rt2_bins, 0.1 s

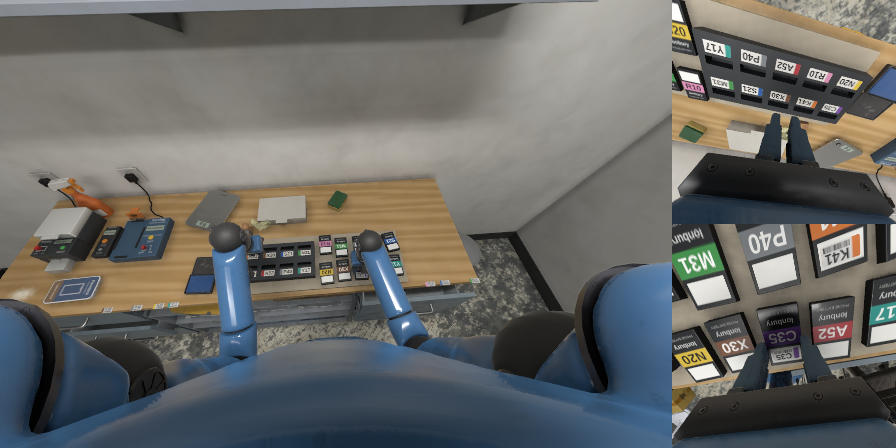R 413 -121 44, 0 1 -100, 0 -100 -1, 45. L 444 247 184, 30 2 -95, -8 100 0, 13. Base. Camera 100 -4 869, 54 -3 -84, -6 -100 0

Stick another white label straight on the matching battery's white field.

0 125 127 128 128 128 128 219 128 128 128 128 128 128 219 128 128 128
